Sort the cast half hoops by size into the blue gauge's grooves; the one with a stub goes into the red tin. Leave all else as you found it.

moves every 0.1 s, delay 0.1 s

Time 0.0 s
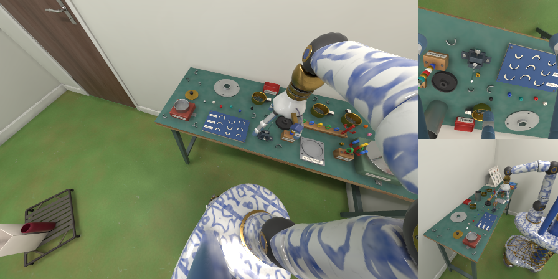C561 R559604323500600500419500559142t500418647i571541647m429541647e547527244

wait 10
Rt500506500i495497500m505497500
Rt500512500i490494500m510494500
Rt500511500i490494500m510494500
Rt500509499i491495499m509495499
Rt500506500i491495500m509495500
Rt500505500i490495500m510495500
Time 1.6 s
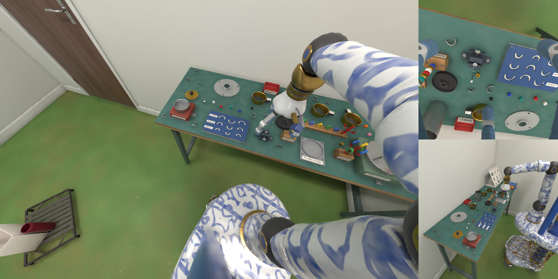C561 R559604323500600500419500559119t500432647i558534647m442534647e547527244

Rt500506500i490494500m510494500
Rt500507500i490494500m510494500
Rt500508500i490494500m510494500
Rt500508500i490494500m510494500
Rt500508500i490494496m510494496
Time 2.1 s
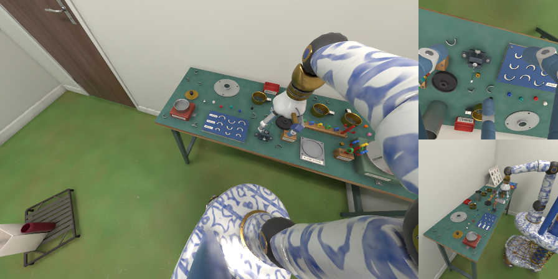C561 R559604323500600500419500559090t500442647i544525647m456525647e547527244

Rt500508500i490494492m510494492
Rt500509500i490494488m510494488
Rt500510498i490494489m510494489
Rt500512492i491495493m509495493
Rt500512489i491495497m509495497
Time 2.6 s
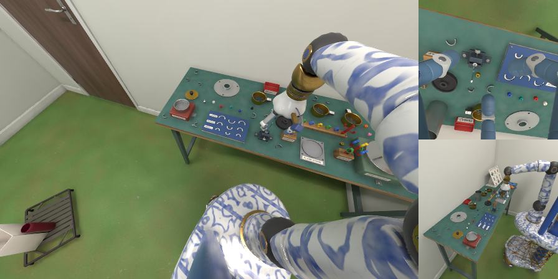C561 R559604323500600500419500559056t500456646i528516634m472516634e547527244

Rt500512488i491495499m509495499
Rt500510493i495497500m505497500
Rt500508496i496497500m504497500
Rt500506499i496498500m504498500
Rt500505500
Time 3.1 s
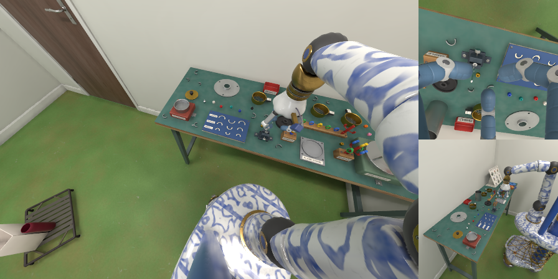C561 R559604323500600500419500559030t500473633i518510633m482510633e547527244

Rt500505500
Rt500506500
Rt500505500
Rt500501499i498498499m502498499
Rt500503497i493496496m507496496
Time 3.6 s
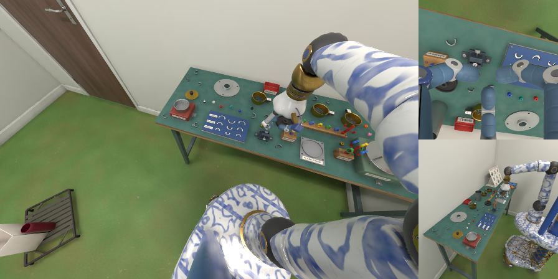C561 R559604323500600500419500559021t500481633i515509633m485509633e547527244

R504503498501505500500t500501500i501500500m499500500
R511507496502512501500i502501501m498501501
R520512493502520502500
R527518491503529503500
R531521493504534504500
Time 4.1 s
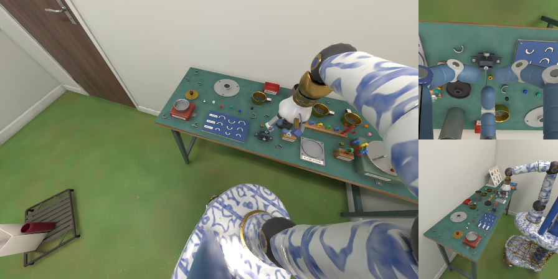C561 R565609321498600503436497576019t500482632i515508632m485508632e548527242

R532522496504536504500
R532522501503537505500
R530522507503537506500
R528527514503535506500
R526534518503533506500
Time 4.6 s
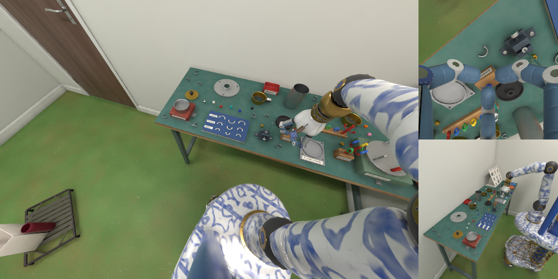C561 R583623323493599513506487599020t500482633i515509632m485509632e551528250

R520540517502526505500
R512544511501516503500
R506539506501508501500
R502528502501503500500
R500515500
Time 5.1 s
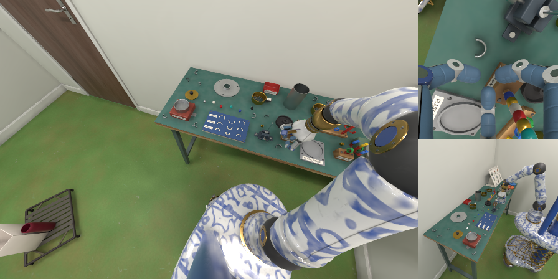C561 R590642328492598517535487593020t500482633i515509632m485509632e556532264

R500506500
hold
hold
R499499500
hold
hold
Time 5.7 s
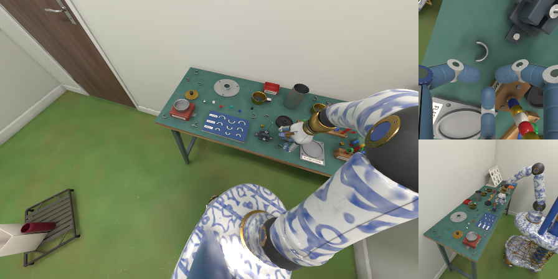C561 R590645328492598517535487593020t500482633i515509632m485509632e557533266

R499499500
hold
hold
R500501501
R497508502
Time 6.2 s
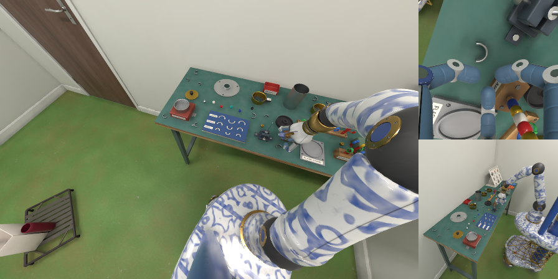C561 R589645328492598517535487593020t500482633i515509632m485509632e556533266

R494515502
R495520501
R497521500500499500500
R499517500
R500512500
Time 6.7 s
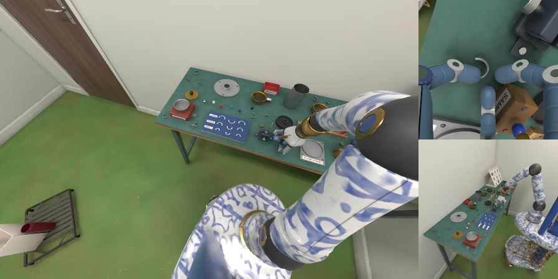C561 R587655329492598517534487593020t500482633i515509632m485509632e558535272

R500506500
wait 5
R501501500
hold
Rt500500501
R500500500
hold
Rt500505500i496498500m504498500
hold
